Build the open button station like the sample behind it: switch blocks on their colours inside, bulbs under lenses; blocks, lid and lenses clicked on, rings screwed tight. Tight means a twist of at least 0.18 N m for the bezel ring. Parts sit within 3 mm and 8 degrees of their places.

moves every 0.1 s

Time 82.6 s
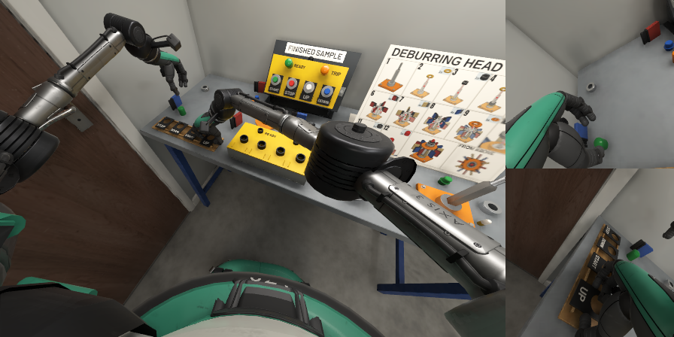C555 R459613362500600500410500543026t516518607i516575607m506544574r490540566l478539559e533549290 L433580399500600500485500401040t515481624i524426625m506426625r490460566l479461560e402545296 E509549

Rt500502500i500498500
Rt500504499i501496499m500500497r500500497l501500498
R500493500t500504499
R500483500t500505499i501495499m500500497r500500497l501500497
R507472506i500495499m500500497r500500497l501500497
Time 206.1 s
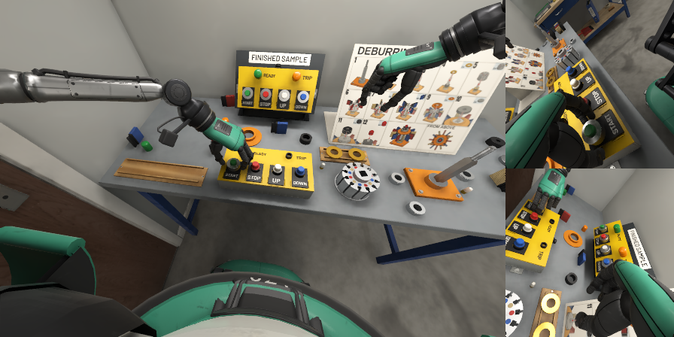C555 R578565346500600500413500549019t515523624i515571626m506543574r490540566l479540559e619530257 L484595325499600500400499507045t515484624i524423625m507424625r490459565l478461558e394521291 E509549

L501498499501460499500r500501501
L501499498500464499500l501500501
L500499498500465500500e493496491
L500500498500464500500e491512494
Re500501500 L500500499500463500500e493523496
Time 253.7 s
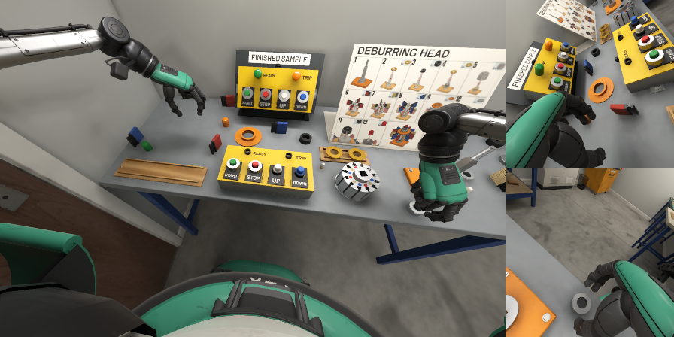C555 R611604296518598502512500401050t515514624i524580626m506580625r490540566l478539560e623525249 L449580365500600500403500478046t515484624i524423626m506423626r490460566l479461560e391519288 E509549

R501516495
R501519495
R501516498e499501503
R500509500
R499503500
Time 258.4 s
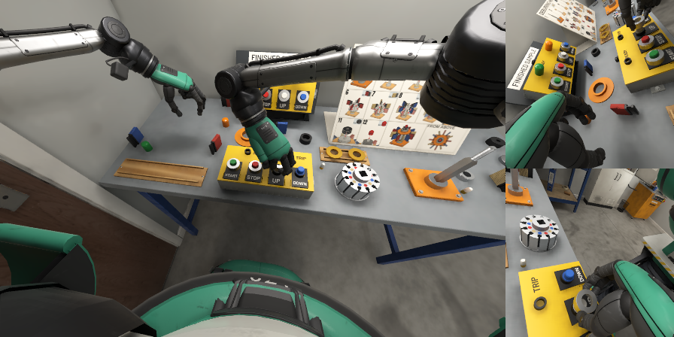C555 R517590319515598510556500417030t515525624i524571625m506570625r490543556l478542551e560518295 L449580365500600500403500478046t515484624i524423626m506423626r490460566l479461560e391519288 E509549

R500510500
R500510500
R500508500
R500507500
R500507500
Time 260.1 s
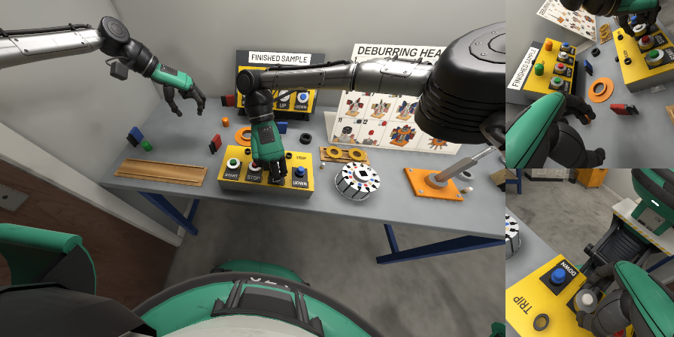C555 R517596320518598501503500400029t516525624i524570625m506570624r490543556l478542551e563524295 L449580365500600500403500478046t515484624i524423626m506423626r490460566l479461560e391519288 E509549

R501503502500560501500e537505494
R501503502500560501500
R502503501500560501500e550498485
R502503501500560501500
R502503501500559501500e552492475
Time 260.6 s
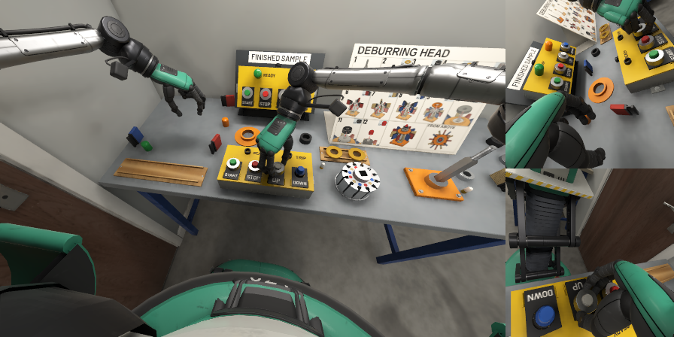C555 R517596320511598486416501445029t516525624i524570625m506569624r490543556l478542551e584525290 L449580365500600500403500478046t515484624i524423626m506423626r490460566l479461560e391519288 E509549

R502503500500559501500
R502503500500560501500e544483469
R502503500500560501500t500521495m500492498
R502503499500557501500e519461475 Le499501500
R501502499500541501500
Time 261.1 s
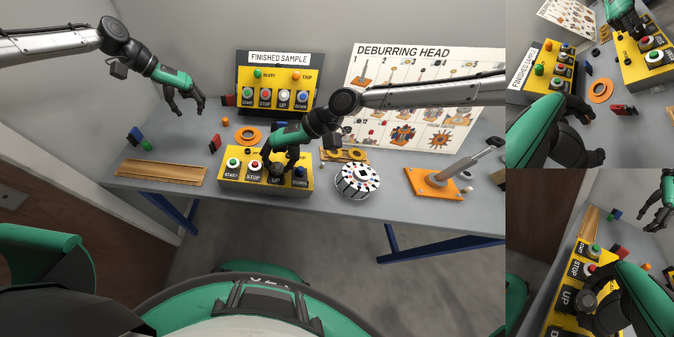C555 R517596320494599484408500539029t515525624i524570625m506569624r490543556l478542551e602514276 L449579365500600500403500478046t515484624i524423626m506423626r490460566l479461560e391519288 E509549

R500503499500524501500
R500503500500514500500t501518495i498491498m500493498
R500503500500512500500t501517495i498493498m500494498
R500503500500511500500t501515496
R500503500499511500500i498494499m500495499
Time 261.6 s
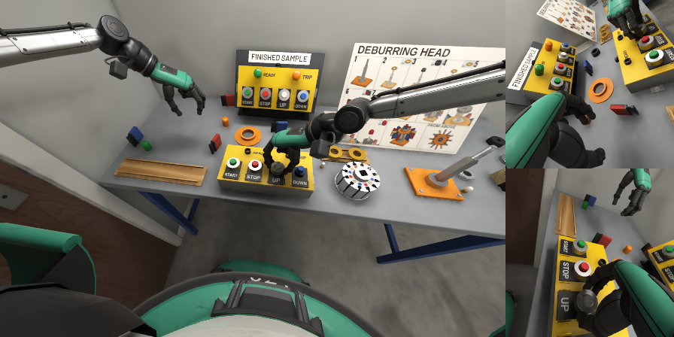C555 R517596320489598486420500560030t515524624i524570625m506569624r490543556l478542551e599501274 L449579365500600500403500478046t515484624i524423626m506423626r490460566l479461560e391519288 E509549

R500503500499511500500t502520495i498491498m500493498
R501503500500512500500t502521494e479476501
R501503500500511500500m500492498e486483500
R501503499500511500500i499490498e493493500
R500503498499514500500e515514498
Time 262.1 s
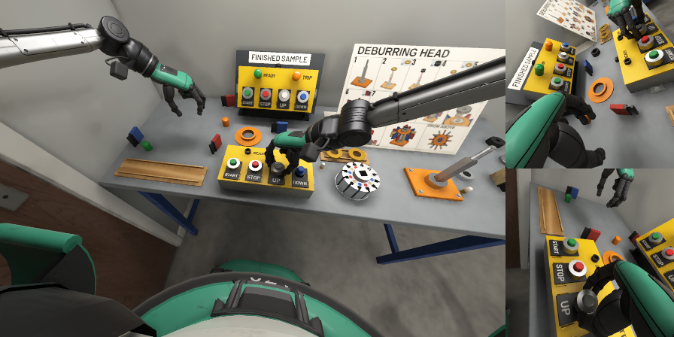C555 R517596319487598488432500574029t515525624i524570625m506570625r490543556l478542551e593492273 L449580365500600500403500478046t515484624i524423626m506423626r490460566l479461560e391519288 E509549

R500503499499523500500e535540496
R501502500500531500500
R502502500501534500500t504520495
R501502499500542500500e502527510
R500502499500551501500
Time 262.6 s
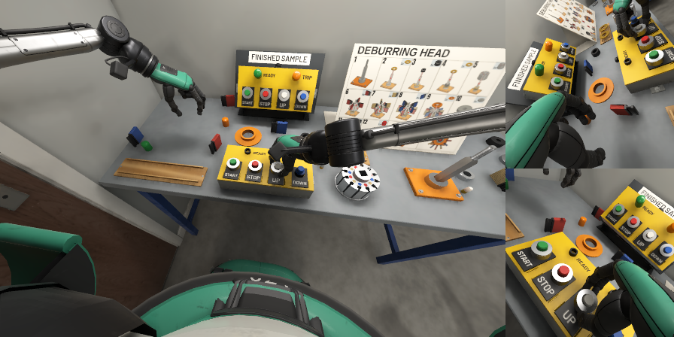C555 R517596319483598497483500599029t515525624i524570625m506570625r490543556l478542551e604509273 L449580365500600500403500478046t515484624i524423626m506423626r490460566l479461560e391519288 E509549

R499501499500558501500e468514531
R499501498500560501500t502518496i498491498m500493498
R499501499500560500500e449513535
R498502499500559500500t502517496i498492498e447515531
R498502499500559500500t502516496m501495498e448512525
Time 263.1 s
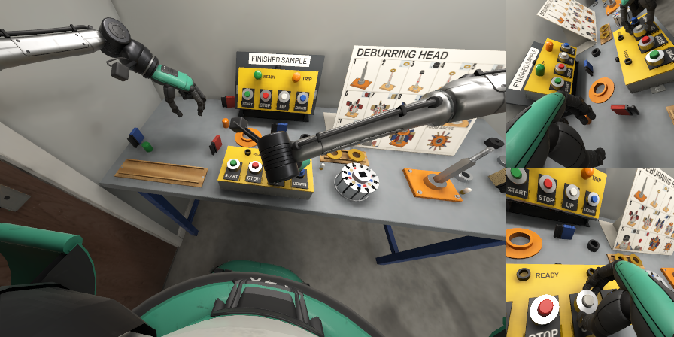C555 R517596319487598514574500567030t514524624i523570625m506569625r490543556l478542551e584516288 L449580365500600500403500478046t515484624i524423626m506423626r490460566l479461560e391519288 E509549

R498502498499558500500t502515497i499494499m501495499
R498501499499542499500
R499502499499520499500t502517496i499492498
R500501499500505500500t502515496
Rt502513497i498493498
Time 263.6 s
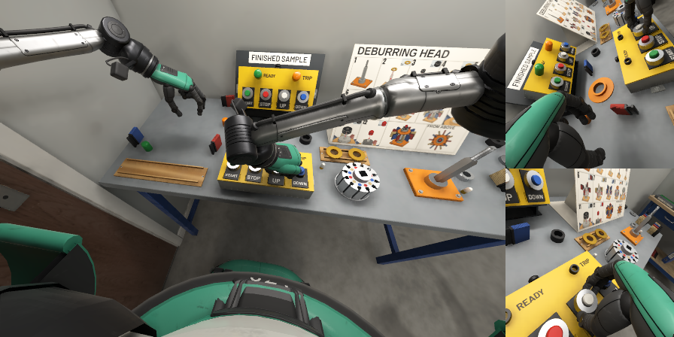C555 R517596319495598518597500526030t515525624i524570625m507570625r490543556l478542551e572522294 L449580365500600500403500478046t515484624i524423626m506423626r490460566l479461560e391519288 E509549

Rt502512497
Rt501508498i499496499m500497499
R501501499499498499500t500501500i500499500m500499500
R501501499498496499500t500499500i501501500m500501500
R501500500497492499500t499499500i500501500m500502500
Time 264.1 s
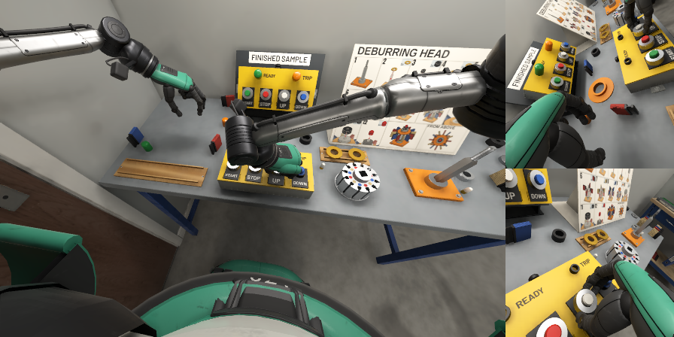C555 R517596319496599516596500529033t516523624i524572625m507571625r490543556l478542551e572521293 L449580365500600500403500478046t515484624i524423626m506423626r490460566l479461560e391519288 E509549

R501500501498482499500t499499500i500502500m500503500e510488496
R502500502498462499500t499498500i500503500m500503500
R502499502498446498500t500494500i500505500m500505500r500499502l500499501e537477484
R502499501498438498500t500494500r500497504l501497503
R501499502499437498500t500496500m500502500r500498507l500498505e548481473
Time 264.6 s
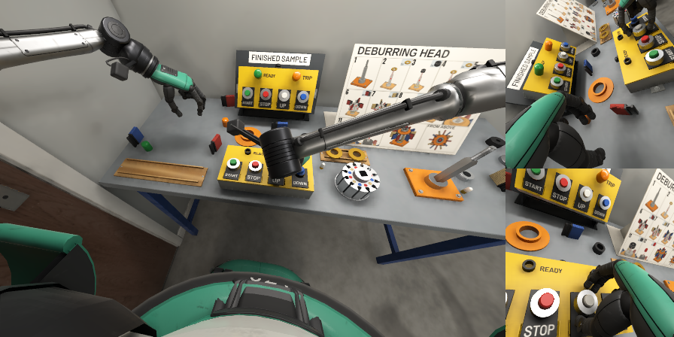C555 R517596319490599505549500587045t515517624i524577625m507577625r490541559l479539553e584514288 L449580365500600500403500478046t515484624i524423626m506423626r490460566l479461560e391519288 E509549

R501499502500436498500
R500500501500437497500r500500504l500500502e542488468
R499500501501438497500r500499503l501500502e530486472
R499499501501444498500r500500502
R499499501501459500500r500500502
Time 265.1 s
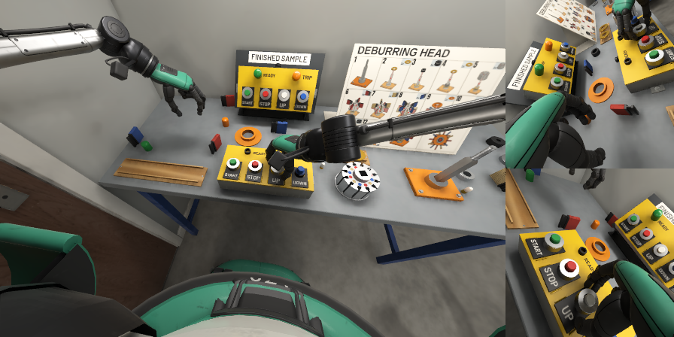C555 R517596319494600496451501587045t515516624i524577625m507577625r490540565l479539557e601506274 L449580365500600500403500478046t515484624i524423626m506423626r490460566l479461560e391519288 E509549

R499499501501474501500l500500502e497484495
R499500501500482500500
R500500500500484499500
R500500500500484500500l500500501
R500500499500484500500e477476502
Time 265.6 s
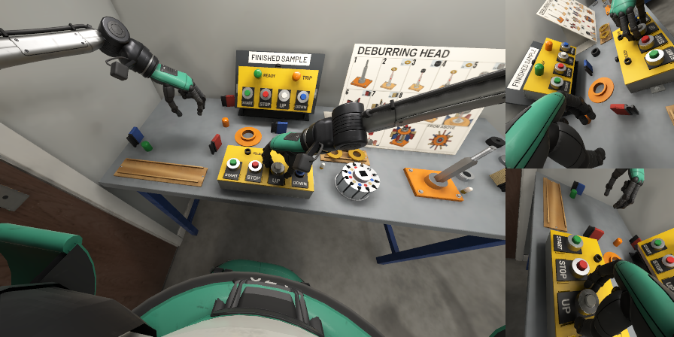C555 R517597319495600495426500567045t515516624i524577625m507577625r490540566l479539559e596497274 L449580365500600500403500478046t515484624i524423626m506423626r490460566l479461560e391519288 E509549

R500499502501484499500
R498500501501481499500
R498500500501475500500e541562500
R502500499501470500500e541574498 Le501501500
R503499500501467500500e523565500
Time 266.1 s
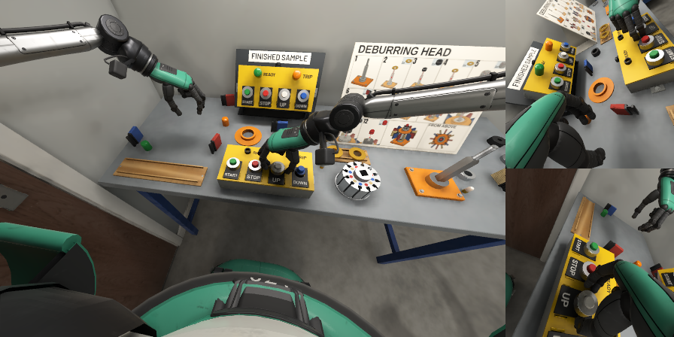C555 R516596319499600495406500533045t515516624i524577625m507577625r490540566l478539560e603510274 L449579365500600500403500478046t515484624i524423626m506423626r490460566l479461560e390518287 E509549

R501500500502460499500e506555506
R499499500502449500500
R498501498502440500500
R498500498502436501500m500502501e462517530
R499500499503435501500
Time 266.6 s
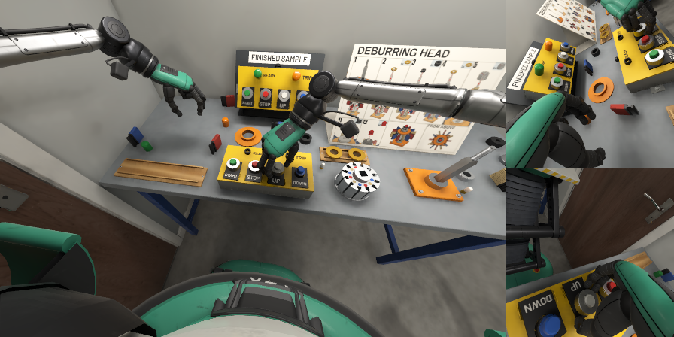C555 R517597319501600498417500444045t515516624i524577625m507577625r490540566l478539560e597531282 L449580365500600500403500478046t515484624i524423626m506423626r490460566l479461560e391518288 E509549

R499499500502436501500e452503528
R499499499501451500500
R499499500501475500500
R501500500501493499500
hold
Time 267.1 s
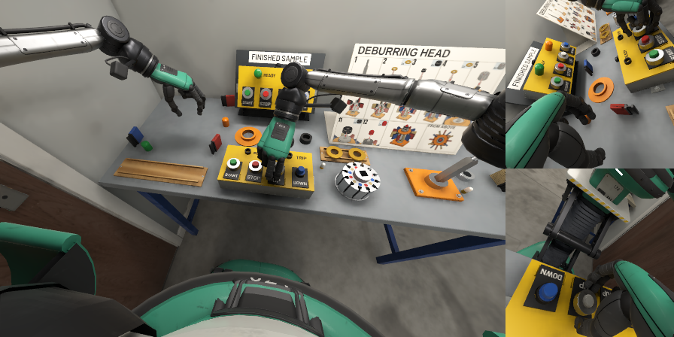C555 R517596319500600500459500409046t515516624i524577625m507577626r490540566l478539560e584532290 L449580365500600500403500478046t515484624i524423626m506423626r490460566l479461560e391518288 E509549

hold
R500499500500501500500t500504500i500496500m500496500
R500499500500502500500t500505500i500495500m500494500
R500499500500504500500t500505500i500495500
R500500500501506500500t500505500i500495500m500495500
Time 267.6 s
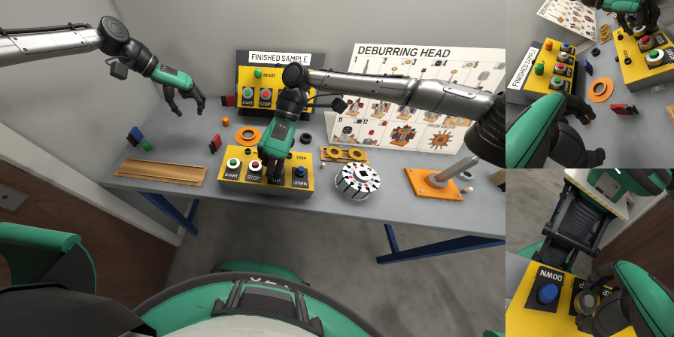C555 R517596319500600500455500410036t515521624i524572625m507571626r490540566l478539560e584532290 L449580365500600500403500478046t515484624i524423626m506423626r490460566l479461560e391518288 E509549

R500500500500515500500t500504500i500496500
R500500500500526500500t500504500m500497499e520497490
R501500500500542500500t501512497i499495498m499493497r500500498l501501498
R501501500500553500500t503520495i498491498m499490496r500500497e540492475
R501501500500559501500l501500497
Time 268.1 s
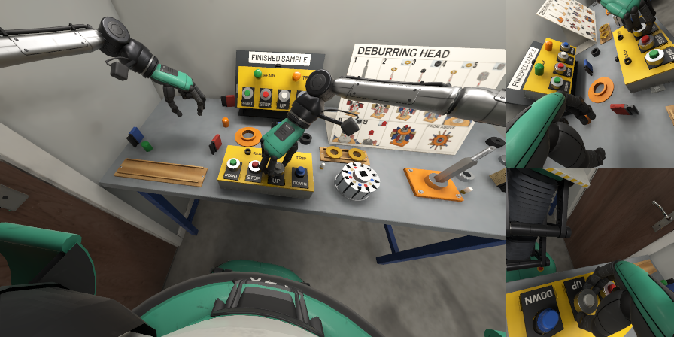C555 R517597320501600500411501454030t515524624i524570625m506569625r490540564l479540558e596531283 L449580365500600500403500478046t515484624i524423626m506423626r490460566l479461560e391519288 E509549

R500500499500559501500t503520495i499489498m500489497r500500497l500500498
R500500499500552501500r500500497l500500498e525475477
R500500499500544501500t502520495l500500498
R500501500501539500500t502517496i499491498m500491497r500500497l501501498
R500500499501536500500t502514497i499493499m500493498l500501498
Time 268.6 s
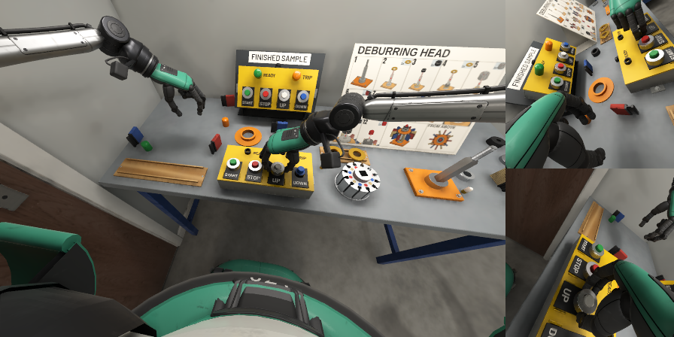C555 R517596320501600501406501533030t515524624i524569625m506569625r490540560l479540554e607519273 L449580365500600500403500478046t515484624i524423626m506423626r490460566l479461560e391518288 E509549

R500500499500534500500t501511497i499495498m500494498r500501497l500501498e499482496 Le500499500
R499500499499532501500t501509498i499495499m500495499l500500498e504504497 Le500498500
R499500499500534500500t501507499i499496499m500495499r500501498l500501498e508525498 Le500502500
R500500499500542500500t503510498e504536502
R500499500500552500500t504515497i499494499m500492498r499501499
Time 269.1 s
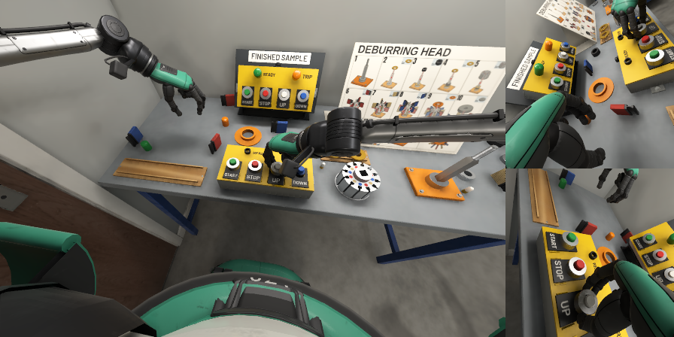C555 R517596319501600500443501582031t514523624i524569625m506569626r490541557l478542552e608522272 L449580365500600500403500478046t515484624i524423626m506423626r490460566l479461560e391519288 E509549

R500499500500559501500
R499499500501561500500t502514497r499501499e465515532
R499499500500562500500t502512498m499494498r500501499l500500499e454510536
R499499500500561500500t502511498i499495499e450507534
R499499500500561500500t502510498i499496499m500495498e447505530
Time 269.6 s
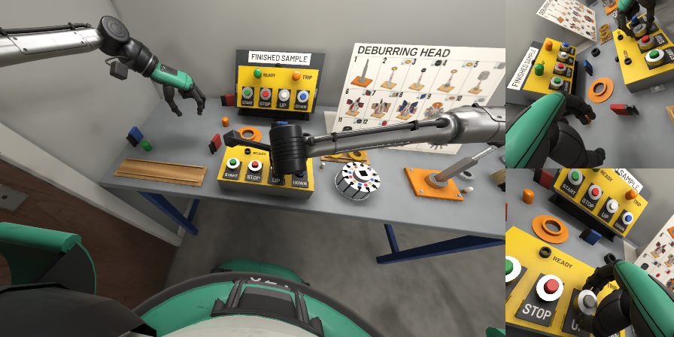C555 R517596319499600500541500591031t514522624i524569625m506569626r490543556l478542551e592529285 L449580365500600500403500478046t515484624i524423626m506423626r490460566l479461560e391519288 E509549

R499499499499561499500t503509498i500497499m500496498e444492526
R499499499499562499500t503508499e447480520
R499499500499559499500t503509498e453484514
R499499500499541499500t503514497i499494499m500493498l500500501e472491507
Rt503519495i499492498m500491497
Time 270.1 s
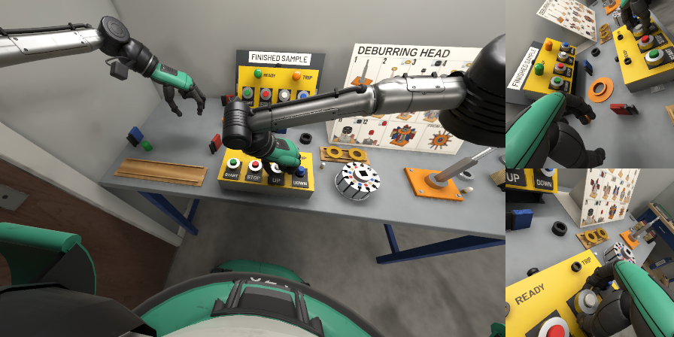C555 R517596319500600501596500527031t514523624i524569625m506569625r490543556l478542551e571524294 L449580365500600500403500478046t515484624i524423626m506423626r490460566l479461560e391518288 E509549

Rt504519495i498491498m500490497
Rl501500500
hold
Rt502510498i500495499m500495498
R500498500499499500500t500501500i500499500m500499500l499500500
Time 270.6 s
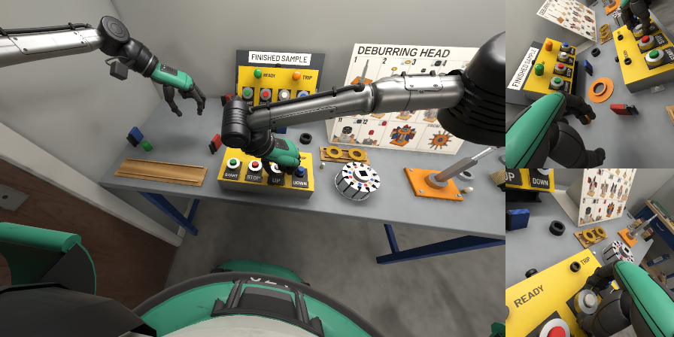C555 R517596319500600501596500526031t515523624i524569625m506569625r490543556l478542551e570524294 L449580365500600500403500478046t515484624i524423626m506423626r490460566l479461560e391518288 E509549

R500498500499496500500t499499500i500501500m500501500
R500499500500492500500t500499500i500502500m500502500
R500499500500481499500t500498500i500502500m500503500
R500499500500464499500t500498500i500503500m500503500l501500500
R500499499500449499500t500495500i500505500m500506500r500498502l501499502e526482490
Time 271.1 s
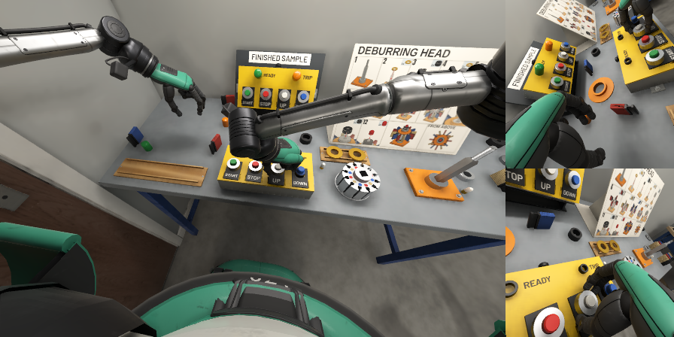C555 R517596319500600500581499559038t514520624i524573625m506573626r490543556l477542551e574522293 L449580365500600500403500478046t515484624i524423626m506423626r490460566l479461560e391518288 E509549

R500500499500443500500t500496500r500498506l501499503
R501500499500443500500r500500505l501498505e541481480
R501499500500443500500r500499503l501499502
R500499500500443500500t501500500r500500502l501498503e543486472
R500501500500443500500r500500502l501499503
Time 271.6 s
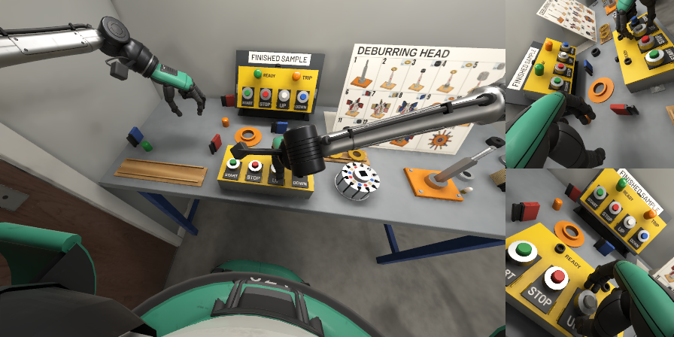C555 R517596319501600500495500600045t515516624i524576625m506577626r490541562l479539556e593513283 L449580365500600500403500478046t515484624i524423626m506423626r490460566l479461560e391519288 E509549

R500500500500443500500r500500502e534490471
R501501500500445500500r500500502
R500500500500450500500r500500502l500500502e508479485
R500500500500462501500r500500502e494471493
R500499501500473501500
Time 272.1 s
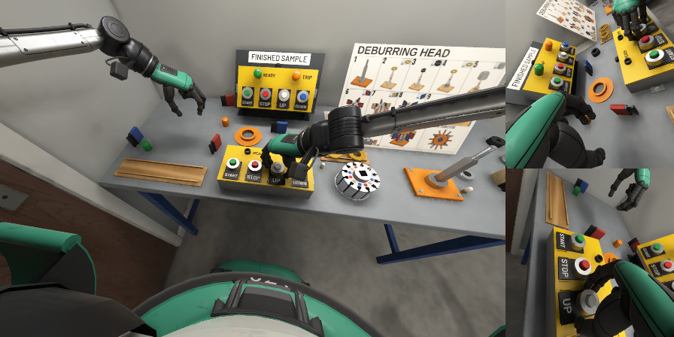C555 R517597319501600500424500565045t515517624i524576625m506577626r490541565l479539560e601505274 L449580365500600500403500478046t515484624i524423626m506423626r490460566l479461560e391518288 E509549

R500499502500478500500r500499501e486478501
R500500502500479500500e499502502
R500500502500478500500e515529501
R501500500500473500500e525553500
R501500499500466500500e521563501
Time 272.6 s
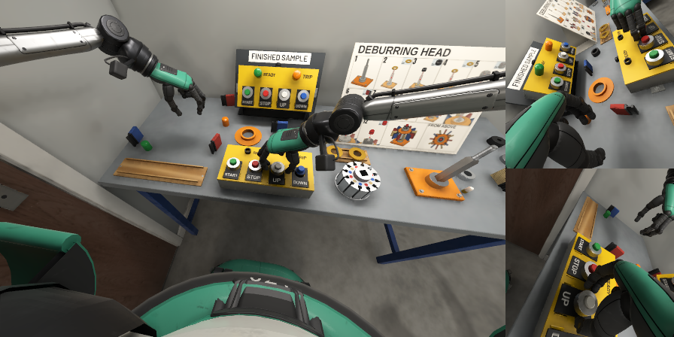C555 R517596319501600501404500529045t515517624i524576625m506577626r490540566l479539560e603509274 L449579365500600500403500478046t515484624i524423626m506423626r490460566l479461560e391518288 E509549

R501499500500461500500e510560504
R500499500500455500500
R499501498500448500500m501501500
R499501498500443499500
R499500500500441499500m501502500e459510530
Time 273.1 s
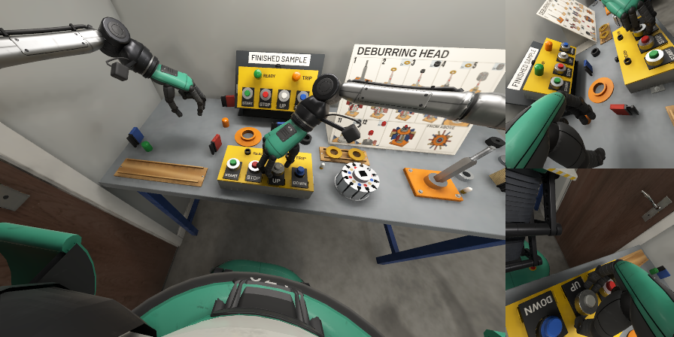C555 R517597319500600501415500448045t515517624i524576625m506577625r490540566l479539560e599531281 L449580365500600500403500478046t515484624i524423626m506423626r490460566l479461560e391519288 E509549

R499500501500441499500
R499499501500444499500e454500525
R499499500500462499500
R500499500501483498500
Rm500499500
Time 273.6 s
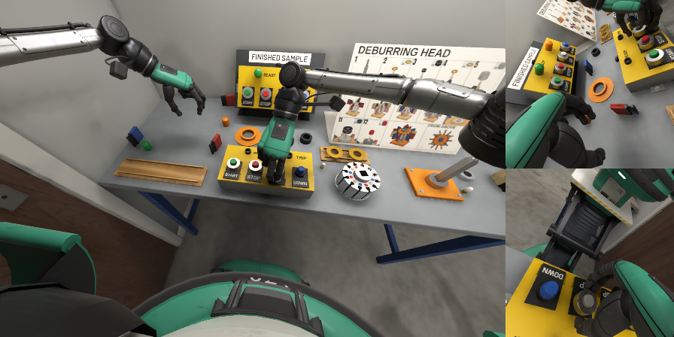C555 R517596319500600500463500407045t515517624i524576625m507577625r490540566l479539560e583532290 L449580365500600500403500478046t515484624i524423626m506423626r490460566l479461560e391518288 E509549

hold
R500500500500500500500
hold
hold
R500500500500501500500t500505500i500495500m500495500
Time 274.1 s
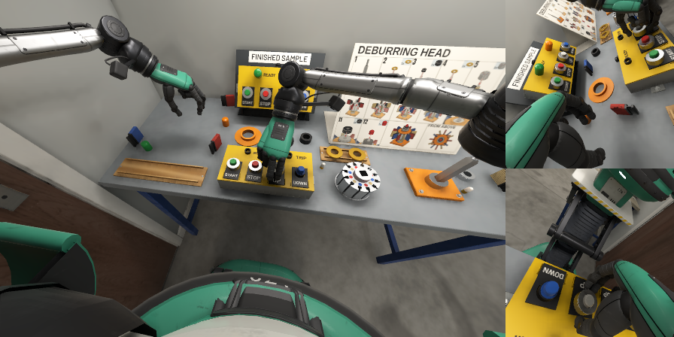C555 R517596319500600500463500407044t515517624i524576625m507576625r490540566l479539560e582532290 L449580365500600500403500478046t515484624i524423626m506423626r490460566l479461560e391518288 E509549

R500500500500503500500
R500500500500504500500t500505500i500495500m500495500
R500499500500506500500t500504500i500496500m500496500
R500500499500514500500t500504500
R500500500500526500500t500504499m500498499e521498490
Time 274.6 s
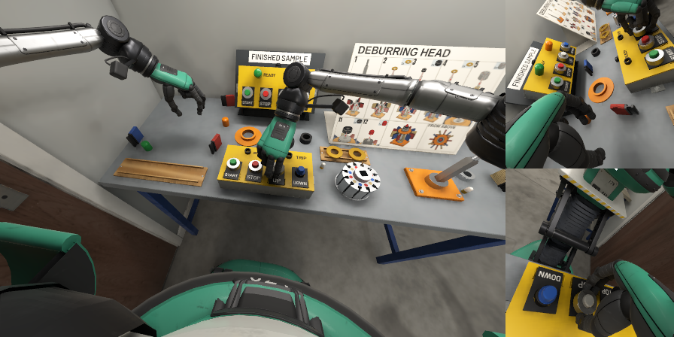C555 R517596319500600500449500414033t515522624i524570626m507570625r490540566l479539560e585532289 L449580365500600500403500478046t515484624i524423626m506423626r490460566l479461560e391518288 E509549

R501501500500542500500t501512497i499494498m499495498r500500497l501501498
R501501500500554500500t503520495i499490498m499492497l501500497e543493474
R501500499500560500500i499490497m499492497r500500497
R501500499501560501500t504520495i499488497m500491497r500500497l501500497e538484470
R500500499501553501500r500500497e526478476
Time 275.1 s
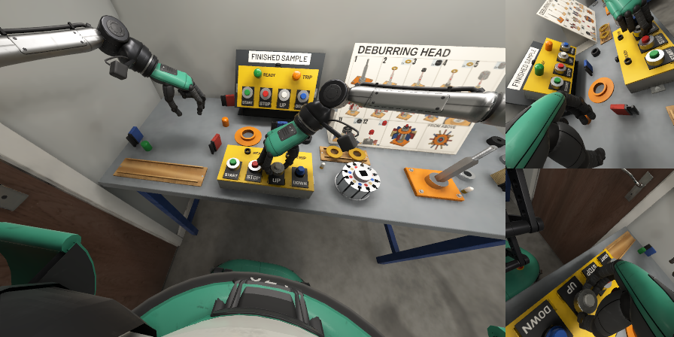C555 R517597319501600500401501489029t514524624i524570625m506568624r490540562l479539556e602528278 L449580365500600500403500478046t515484624i524423626m506423626r490460566l479461560e391518288 E509549

R500500499500544501500m500491498l500500497e517472482
R500500499500539501500r500500497l500500498
R500500499500537500500e502473493
R500500498500535500500t504519495r500501497l500501498e503487494
R499500498500533500500t504518496i498490498m500493498e505505496
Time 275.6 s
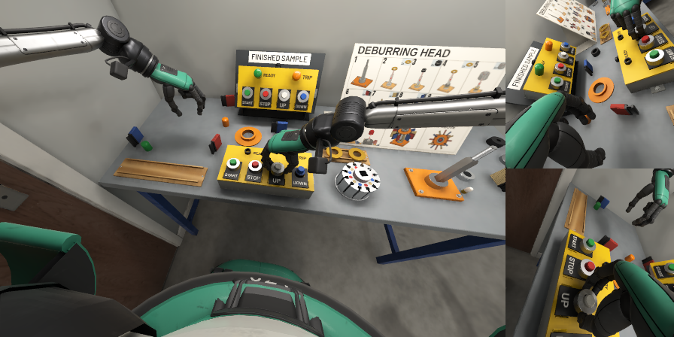C555 R517597319500600500414501552029t513524624i524569625m506568625r491540558l479540553e607516272 L449580365500600500403500478046t515484624i524423626m506423626r490460566l479461560e391518288 E509549

R499500499500534500500t505516496
R499500499501539500500i498491498m500494498r499501499l500501499
R499499499501544500500t506514497i499492498
R499499499501550500500t505512498i499493499m500495499r500501499l500501499
R499499500500556500500t504511498r500501499l500501499e470511528
